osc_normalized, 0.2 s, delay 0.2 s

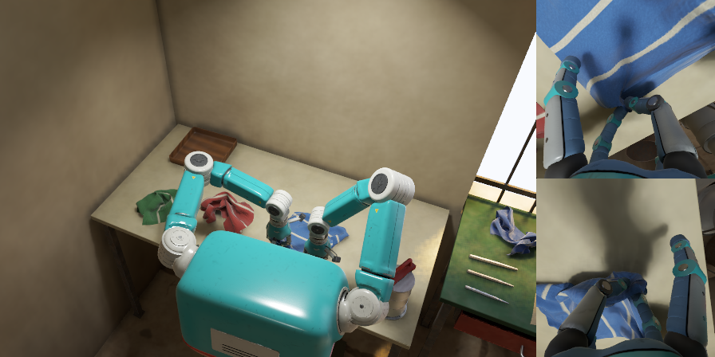R 326 -76 59, 0 -1 -100, -23 97 -1, 0, tips 0 -1 122, 75 0 122, 0 11 121, -75 0 122. L 348 67 58, 0 -1 -100, -2 -100 1, 0, tips 0 7 121, 76 0 122, 0 -4 119, -75 0 122. Base. Camera -667 -269 1460, 66 24 -71, 35 -94 0

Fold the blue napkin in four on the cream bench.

[-0.058, 0.008, -0.044, 0.000, 0.000, 0.014, 1.00, 0.000, 0.000, 0.000, 0.000, 0.000, 0.000, 0.000, 0.000, 0.000, 0.000, 0.000, 0.000, -0.059, 0.012, -0.045, 0.000, 0.000, 0.000, 1.00, 0.000, 0.000, 0.000, 0.000, 0.000, 0.000, 0.000, 0.000, 0.000, 0.000, 0.000, 0.000, 0.000, 0.000, 0.000]
